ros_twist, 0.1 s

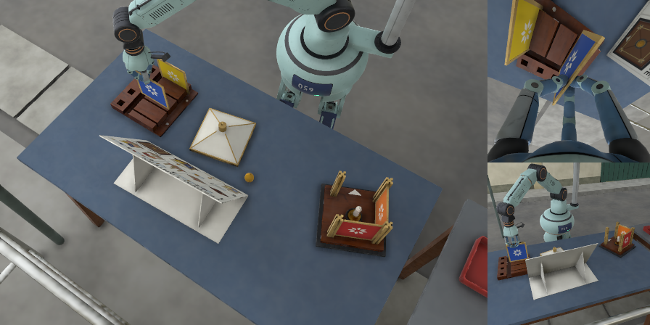R 298 -528 200, -3 0 -100, 96 -27 -3, 0, tips 0 -9 146, 5 4 145, -5 4 146. Base. Camera 1073 67 1404, -43 -14 -89, -31 95 0

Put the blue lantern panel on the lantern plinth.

twist: {linear: {x: 0.041, y: 0.231, z: 0.133}, angular: {x: 0.00, y: 0.03, z: 0.12}}
gripper: {position: 0.028}
thumb: {thumb_x: 0.000, thumb_y: 0.000, thumb_z: 0.000}
index: {index_x: 0.000, index_y: 0.000, index_z: 0.000}
middle: {middle_x: 0.000, middle_y: 0.000, middle_z: 0.000}
cmd_vel: {linear: {x: 0.000, y: 0.000}, angular: {z: 0.00}}
